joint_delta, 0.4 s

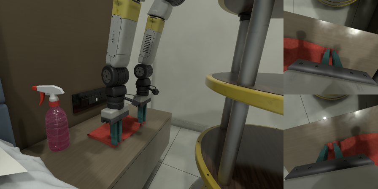R joints 0 101 -10 65 4 14 -1, 579 -145 16, 0 0 -100, 0 100 0, 24. L joints -6 103 -8 63 -5 15 13, 581 74 16, 0 0 -100, 0 100 0, 12. Camera 267 475 345, 44 -86 -26, -88 -46 4

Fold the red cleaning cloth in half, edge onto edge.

R507499501501497499495499 L508500500500498499494512
